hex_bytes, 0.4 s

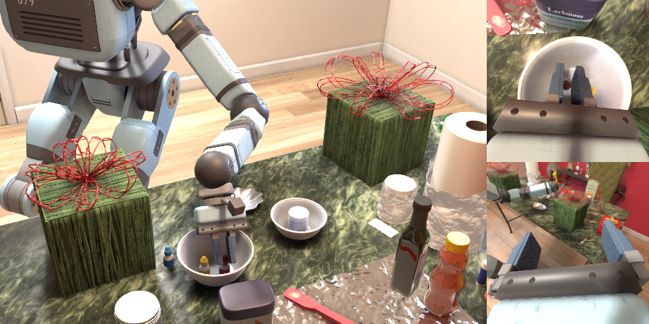R -761 430 1208, 88 7 -47, -43 -29 -85, 94. L -27 755 831, 14 78 -62, -98 0 -22, 15. Camera 1572, 1 54 84, 100 -1 0

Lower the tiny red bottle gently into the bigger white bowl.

8008008008008008000008018008008017F3801B41
